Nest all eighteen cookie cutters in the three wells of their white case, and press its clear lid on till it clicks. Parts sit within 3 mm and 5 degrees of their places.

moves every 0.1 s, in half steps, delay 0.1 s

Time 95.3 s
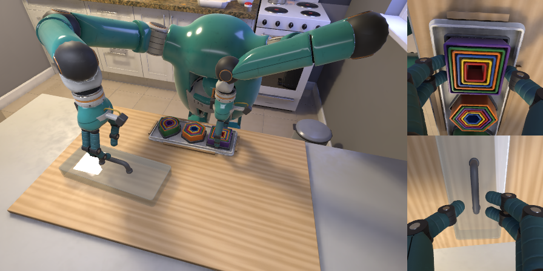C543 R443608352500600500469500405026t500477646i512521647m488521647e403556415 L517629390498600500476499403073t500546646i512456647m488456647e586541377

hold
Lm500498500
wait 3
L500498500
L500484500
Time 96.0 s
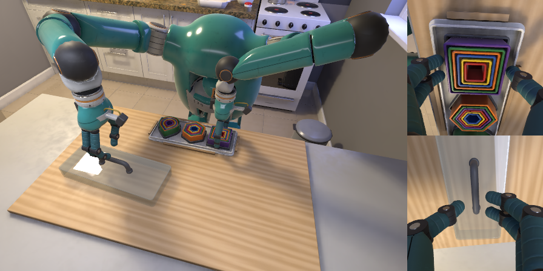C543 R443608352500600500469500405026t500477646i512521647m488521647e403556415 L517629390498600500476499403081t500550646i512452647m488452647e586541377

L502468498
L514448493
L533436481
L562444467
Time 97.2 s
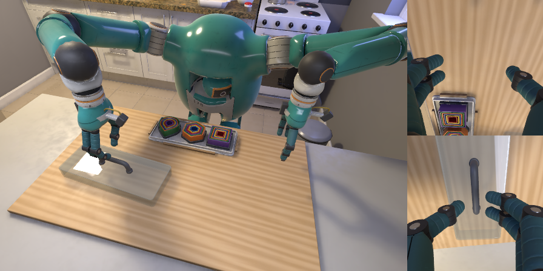C543 R443608352500600500469500405026t500477646i512521647m488521647e403556415 L564613364499600500476500403081t500550646i512451647m488452647e629551399

L543514474
L521512487
hold
hold
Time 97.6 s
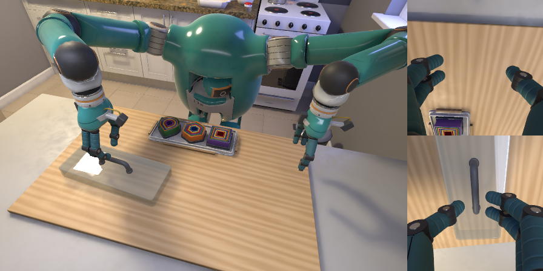C543 R443608352500600500469500405026t500477646i512521647m488521647e403556415 L573615359500600500476500403081t500550646i512451647m488452647e633554403

hold
hold
R500510498t500501500i500499500m500499500
R500522498
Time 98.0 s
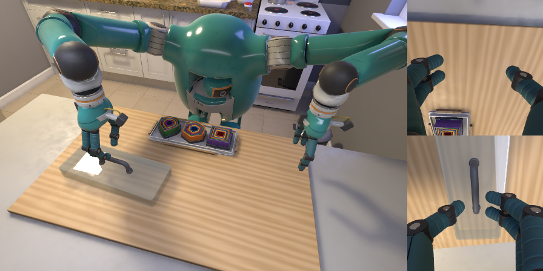C543 R443608351500600500469500405026t500477646i512521647m488521647e403556415 L573615359500600500476500403081t500550646i512451647m488452647e633554403

R500534498t500506499i500496499m500495499e498506500
R500538498t500503500i500497500m500496500
R500534498t500505498i500496499m500496499
R500526500t500514494i500488496m500489496
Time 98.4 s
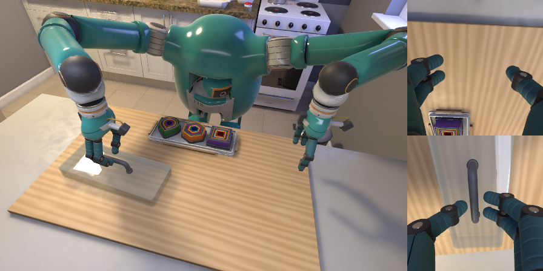C543 R443615351500600500469500405019t500481645i512518646m488517646e402558414 L573615359500600500476500403081t500550646i512451647m488452647e633554403

R500514500t500504500i500496500m500496500
R500504500t500497502i500498501m500498501
Rt500499501i500501501m500501501
hold
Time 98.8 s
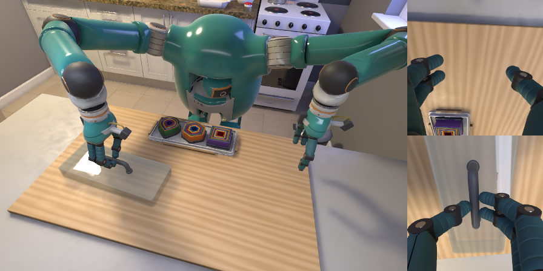C543 R443618351500600500469500405010t500485644i512513646m488513646e402559414 L573615359500600500476500403081t500550646i512451647m488452647e633554403

Rt500504499i500497499m500497499
R500502500t500505499i500497499
Rt500505499i500496499m500496499
R500498500t500506498i500496499m500495499
R500486500t500507497i500495498m500494498
R504472502t500508497i500494498
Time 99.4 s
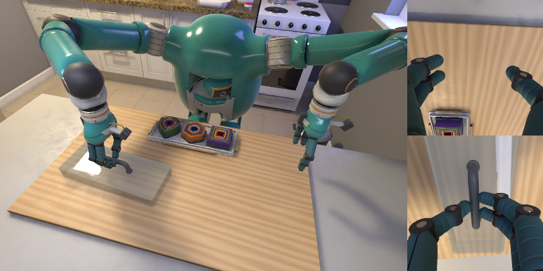C543 R443618351500600500469500405007t500487644i512512646m488512646e402559414 L573615359500600500476500403081t500550646i512451647m488452647e633554403

R519452515t500505498i500496499
R537442532500498500500t500502500i500498500
R562450551500496500500t500502500i500498500m500498500
R583468568500496500500t500497502i500501501m500502501e510472504
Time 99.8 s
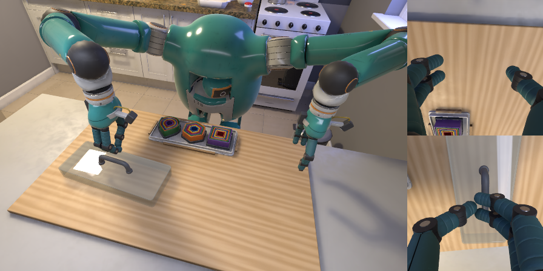C543 R448607356500600500469500405000t500494642i512507644m488506644e403555415 L573615359500600500476500403081t500550646i512451647m488452647e633554403

R597484576500496500500t500508496i500493497m500493497e516470501
R603492581500496500500t500499501i500501501m500501501
R579500564502496498500t500507497i500495498m500495498
R535500530t500494503i500505502m500505502
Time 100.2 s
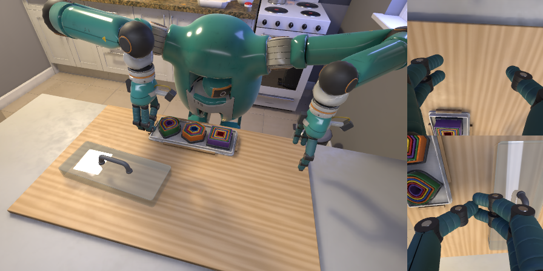C543 R469604373499600499473499404000t500495642i512505644m488505644e406549415 L573615359500600500476500403081t500550646i512451647m488452647e633554403

Rt500494503i500504502m500504502
Rt500494503
R496500498500500500500t500490502i500509502m500510502
R486500489t500487501i500513501m500513501
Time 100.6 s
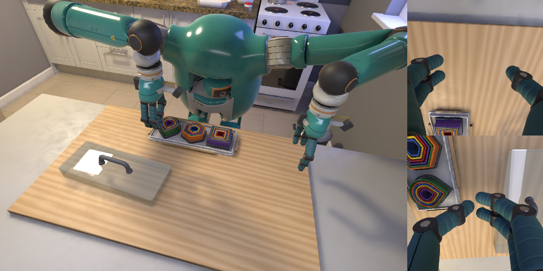C543 R471604375500600500473500404002t500490645i512509646m488509646e407549414 L573615359500600500476500403081t500550646i512451647m488452647e633554403

R469500475500502500500
R444502455
R425502441500504500500
R411502430500504500500
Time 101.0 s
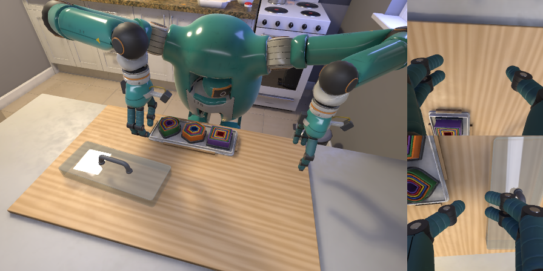C543 R462605367500600500472500404026t500478646i512521647m488521647e405551415 L573615359500600500476500403081t500550646i512451647m488452647e633554403

R411502430500504500500
R426506443500504500500e498508498
R448512458
R471516477498502502500
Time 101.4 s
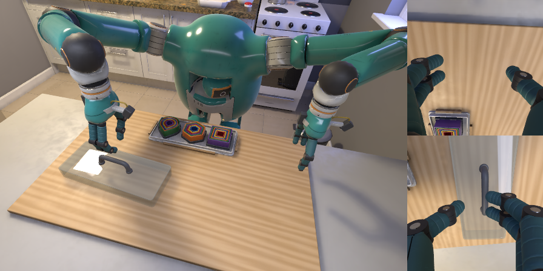C543 R445605354501600500469501405027t500477646i512522647m488521647e403554415 L573615359500600500476500403081t500550646i512451647m488452647e633554403

R486518489
hold
R500502500
hold
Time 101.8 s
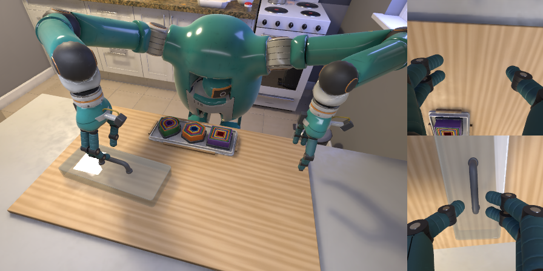C543 R442608351500600500468500405027t500477646i512522647m488521647e403556415 L573615359500600500476500403081t500550646i512451647m488452647e633555403

hold
R502510498t500501500i500499500m500499500
R502522498
R502534498t500506498i500495499m500496499
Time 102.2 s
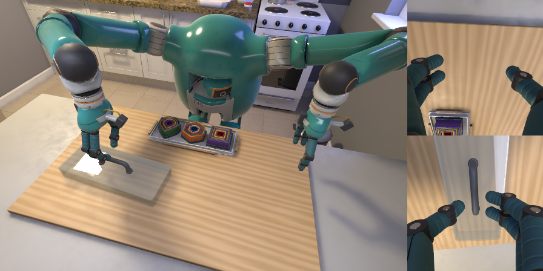C543 R443609351500600500468500405026t500478646i512521647m488521647e402556415 L573615359500600500476500403081t500550646i512451647m488452647e633554403

R500540500t500504500i500496500m500497500
R500536500t500505499i500496499m500496499
R500526500t500514495i500489496m500489496
R500514500t500504500i500495500m500496500
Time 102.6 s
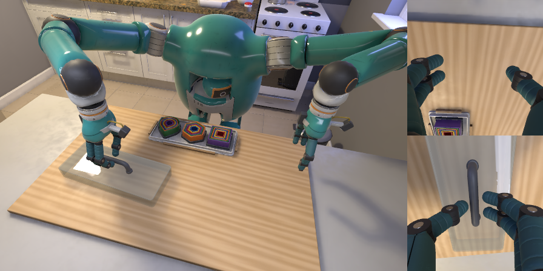C543 R443617351500600500468500405016t500483645i512517646m488517646e402559414 L573615359500600500476500403081t500550646i512451647m488452647e633555403

Rt500496501m500498501
Rt500501500i500500501m500501501
Ri500499499
Rt500506499i500497499m500498499
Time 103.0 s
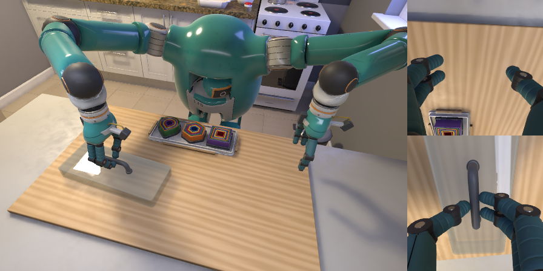C543 R443618351500600500468500405010t500486644i512513646m488513646e401560414 L573615359500600500476500403081t500550646i512451647m488452647e633554403

Ri500497499m500497499
Rt500506498i500496498m500496499
R500498498t500507498i500494498m500495499
R502486500t500508497i500493498m500495498
R506470502500498500500t500509497m500494498
R519452515t500510496i500492497m500492497
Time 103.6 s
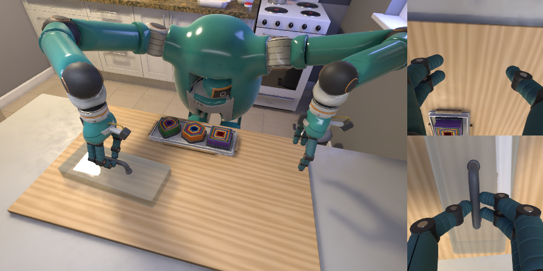C543 R443617351500600500468500405007t500488645i512513646m488513646e401560414 L573615359500600500476500403081t500550646i512451647m488452647e633555403

R537440530500498500500i500491497e508468506
R562448551t500511495i500490496m500491497e510462508
R583462568500496500500t500512495i500489496m500490497
R597482578502494500500t500513494m500490496
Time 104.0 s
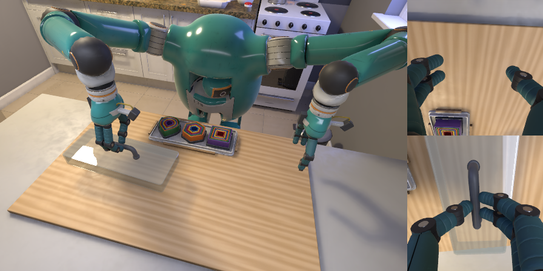C543 R451606357500600499470500405006t500488645i512512646m488512646e403554416 L573615359500600500476500403081t500550646i512451647m488452647e633554403

R600492582500494500500
R602500583500496500500t500514494i500489496m500489496e531474487
R604498583500496498500
R602498583502494498500
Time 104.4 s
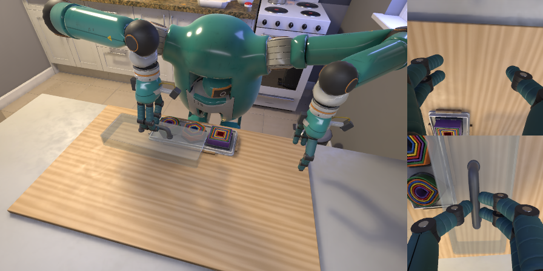C543 R472604375499600499473499404006t500489645i512512646m488512646e407549414 L573615359500600500476500403081t500550646i512451647m488452647e633554403

R597502578
R579516564500496500500t500514493i500488495m500489495
R560528549
R535532528
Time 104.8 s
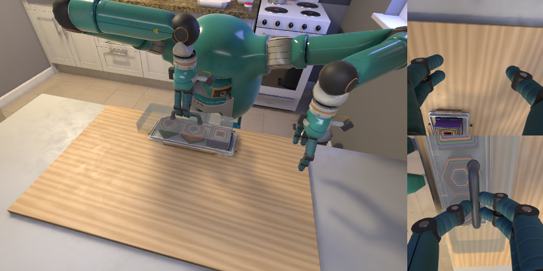C543 R492606392499600499476499403006t500489645i512512646m488512646e419544409 L573615359500600500476500403081t500550646i512451647m488452647e633554403

R514530511e508504492
R502518502
hold
hold
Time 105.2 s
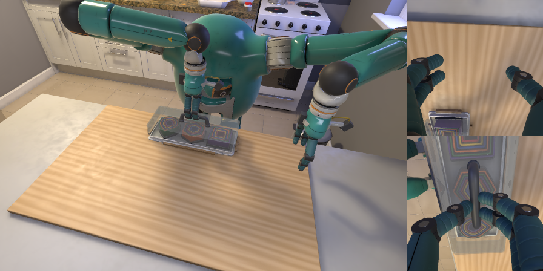C543 R496612396499600500477500403005t500489645i512512646m488512646e422545406 L573615359500600500476500403081t500550646i512451647m488452647e633554403

R500504502500500498500
R498510506
R498514504500500498500
R498514500
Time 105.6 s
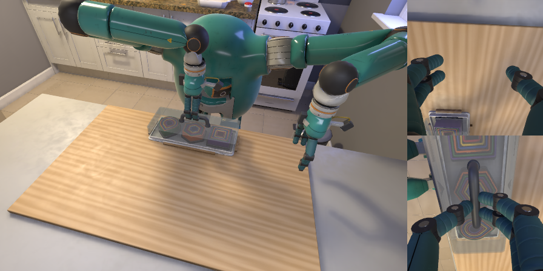C543 R496613397500600500477500403005t500489645i512512646m488512646e422546406 L573615359500600500476500403081t500550646i512451647m488452647e633554403

R500512500
R500510500
R500508500
R500506500t500511495i500491496m500492496
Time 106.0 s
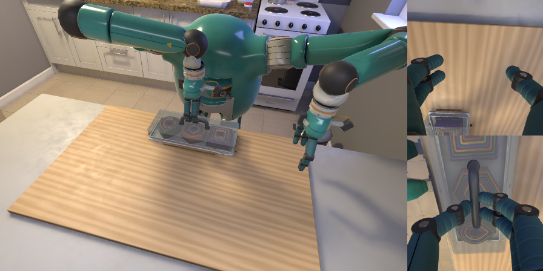C543 R496616397501600500477500403005t500489645i512512646m488512646e421547406 L573615359500600500476500403081t500550646i512451647m488452647e633554403

Rt500504499i500497499m500497499
R500502500t500499500i500501500m500501500
Rt500498500i500502500m500502500
Rt500497500i500503500m500503500
Rt500496500i500504500m500504500
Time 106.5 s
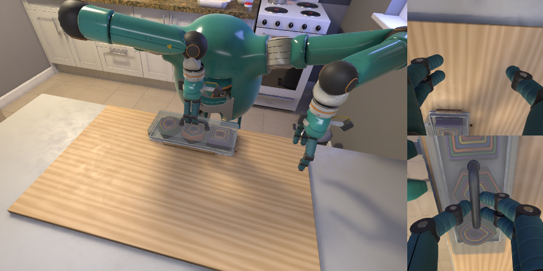C543 R496617397501600500477500403010t500487645i512514647m488514646e421548405 L573615359500600500476500403081t500550646i512451647m488452647e633554403

Rt500487500i500511500m500511500
Rt500489500m500509500
hold
hold
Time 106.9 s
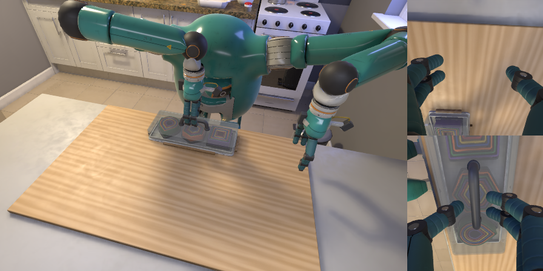C543 R496617397501600500477500403030t500475645i512523647m488523646e421548405 L573615359500600500476500403081t500550646i512451647m488452647e633554403

Ri500501500
Rm500501500
R500504498
R500512498
R500518498500500502500
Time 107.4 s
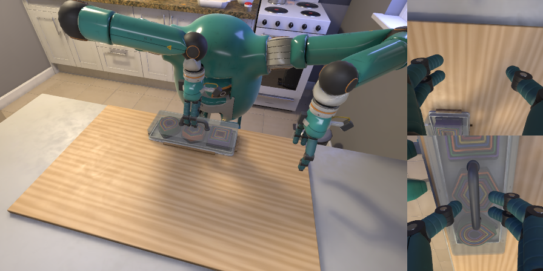C543 R496617396501600500477500403033t500474645i512525647m488525646e421548405 L573615359500600500476500403081t500550646i512451647m488452647e633554403

R500518500
R500516500
R500510500
hold
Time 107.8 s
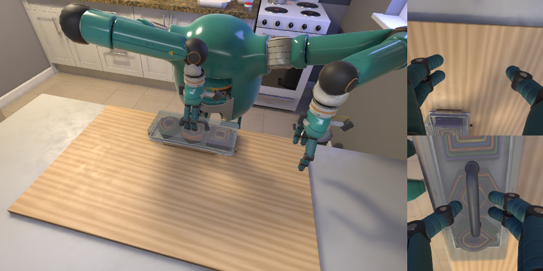C543 R496621396500600500477500403033t500474645i512525647m488525646e422550404 L573615359500600500476500403081t500550646i512451647m488452647e633554403

hold
R500506500
R500510500
R500514500
R500516498
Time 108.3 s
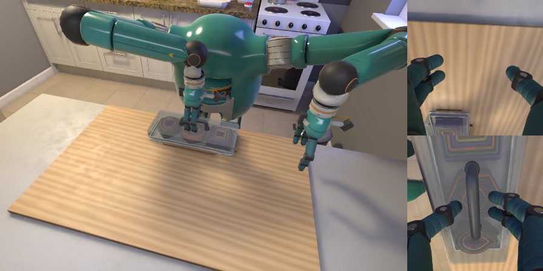C543 R496622396500600500477500403033t500474645i512525647m488525646e422550403 L573615359500600500476500403081t500550646i512451647m488452647e633554403

R500522500
R500526500t500500501m500500501
R500526500502500500500t500502500i500498500m500498500
Rt500507499i500494499m500494499
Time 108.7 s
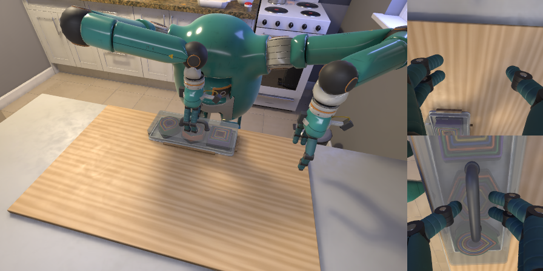C543 R496623396500600499477499403034t500474645i512525646m488525646e422551403 L573615359500600500476500403081t500550646i512451647m488452647e633554403

R500516500t500513497i500489498m500490498
R500504500t500516495i500488497m500488497
R500480500t500514496m500490498
R500454502t500490503i500506502m500508502
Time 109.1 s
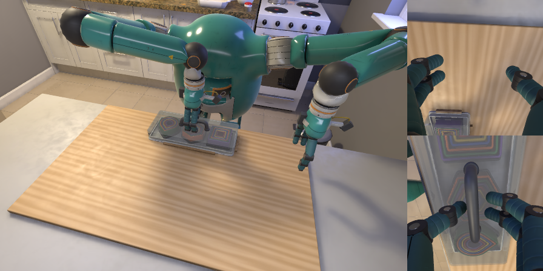C543 R496623396500600500477500403017t500484642i512519645m488517644e422551403 L573616359500600500476500403081t500550646i512451647m488452647e633554403

R500436502e497462520
R500436500t500487504
R500452500t500495501
R500472500t500499500
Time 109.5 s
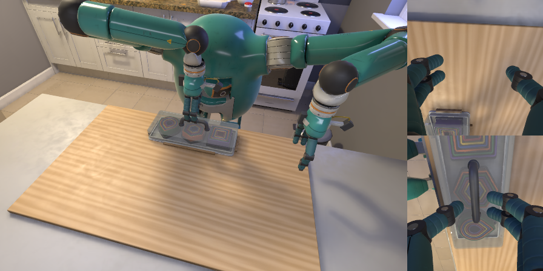C543 R496612396500600500477500403032t500475645i512524646m488524646e422545407 L573615359500600500476500403081t500550646i512451647m488452647e633554403

R500486500
hold
R500500500
hold
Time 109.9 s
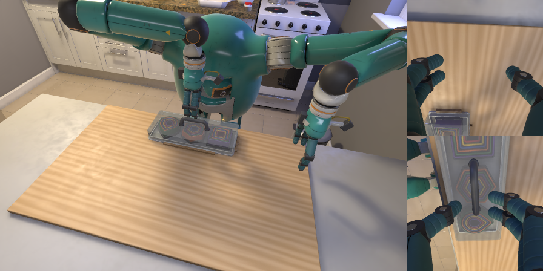C543 R496608396500600500477500403034t500474645i512525647m488525646e422543407 L573615359500600500476500403081t500550646i512451647m488452647e633554403

R496500500t500495500i500505500m500505500
R484494501t500487500i500513500m500513500
R464486502t500480500i500521500m500521500
R430474505t500482500i500518500m500518500
R400464506t500489500
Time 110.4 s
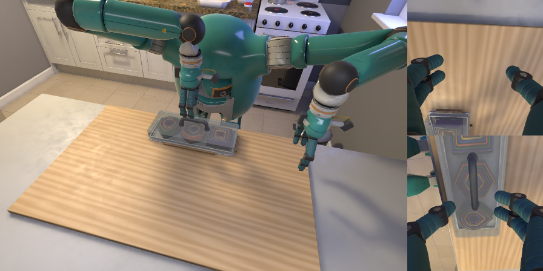C543 R492606396500600500477500403057t500462646i512537647m488537646e418543410 L573615359500600500476500403081t500550646i512451647m488452647e633554403

R386460507m500505500e410502580
R389462509
R420470508
R450480504
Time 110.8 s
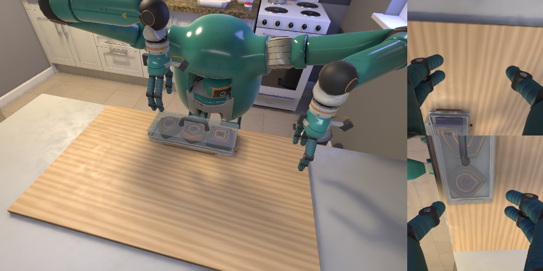C543 R470598398501600500477500403079t500451646i512547647m488548646e399544426 L573615359500600500476500403081t500550646i512451647m488452647e633554403

R478490501
R494498500
hold
hold
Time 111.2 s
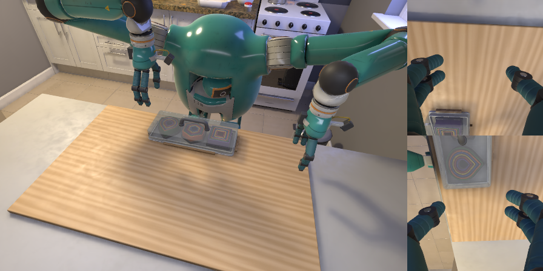C543 R463595398501600500477500403079t500451646i512547647m488548646e395545431 L573615359500600500476500403081t500550646i512451647m488452647e633554403

hold
hold
hold
hold
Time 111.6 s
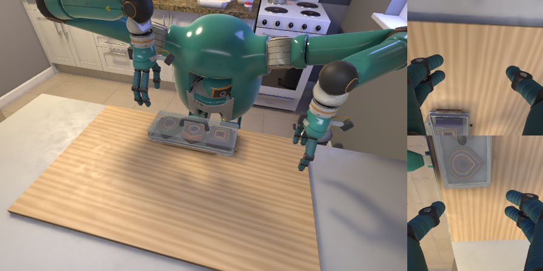C543 R463595398500600500477500403079t500451646i512547647m488548646e395545430 L573615359500600500476500403081t500550646i512451647m488452647e633554403

hold
hold
hold
hold
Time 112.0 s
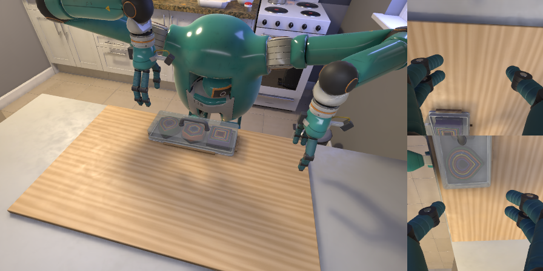C543 R463595398500600500477500403079t500451646i512547647m488548646e395545430 L573615359500600500476500403081t500550646i512451647m488452647e633554403

done
